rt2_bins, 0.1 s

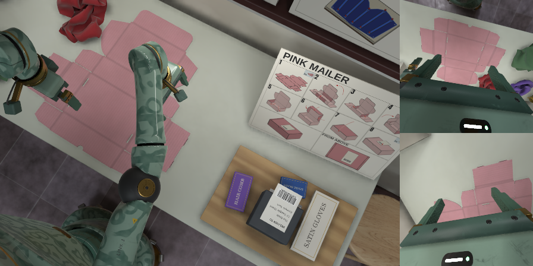R 631 -84 155, 1 -22 -97, -100 0 -1, 110. L 459 121 321, 0 0 -100, 0 100 0, 110. Base. Camera 381 -339 1135, 20 14 -97, 52 -86 -1

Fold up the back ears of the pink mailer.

0 128 128 128 128 128 128 0 128 128 128 128 128 128 0 128 128 128
